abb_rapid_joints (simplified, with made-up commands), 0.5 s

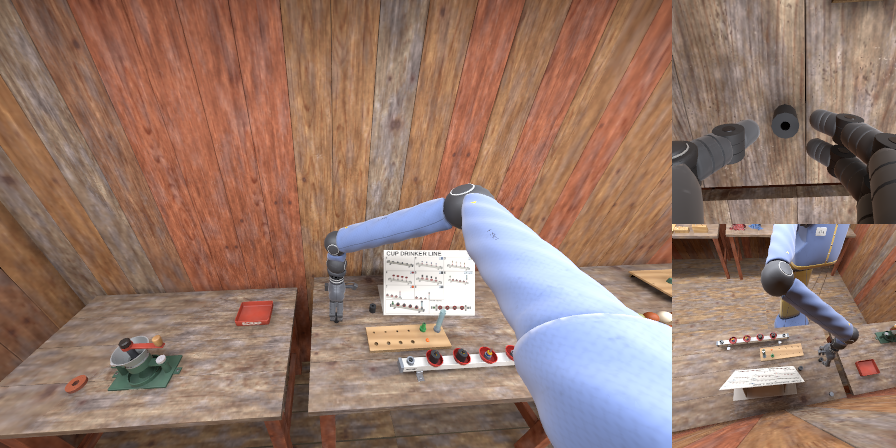R joints 91 29 -120 90 -61 0 -13, 798 -183 67, 0 0 -100, -96 28 0, 46, tips 0 -35 177, 15 33 178, -15 33 178. Torso joints 896. Base. Camera 147 -27 887, 84 -20 -50, -23 -97 0
MoveAbsJ [90.6,29.3,-119.8,89.9,-60.8,0.2,-13.0], v10, fine, tool0;
g_MoveTo 45.7;
Set_thumb [0.0,-34.8,176.6];
Set_index [15.2,33.4,178.2];
Set_middle [-15.2,33.4,178.3];
Set_torso [896.0];
Set_base [0.0,0.0,0.0];

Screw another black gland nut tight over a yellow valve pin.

MoveAbsJ [88.4,28.4,-120.0,87.9,-59.4,-0.7,-13.8], v60, fine, tool0;
g_MoveTo 26.7;
Set_thumb [0.0,-24.8,176.6];
Set_index [15.2,23.4,178.2];
Set_middle [-15.2,23.5,178.2];
